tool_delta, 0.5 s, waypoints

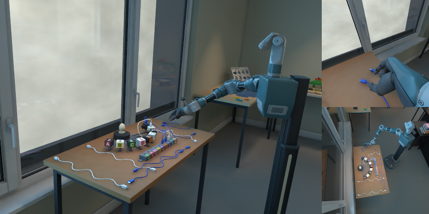R 121 650 2063, -68 72 -15, -23 -1 97, 16, tips 15 25 124, 15 68 125, 6 44 74, -10 40 66, -21 39 59. Base. Camera 714, 2 26 96, 100 -7 0

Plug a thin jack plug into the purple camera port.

R506499558490501502499t500500500i500500500r500500500l500500500 B500500500
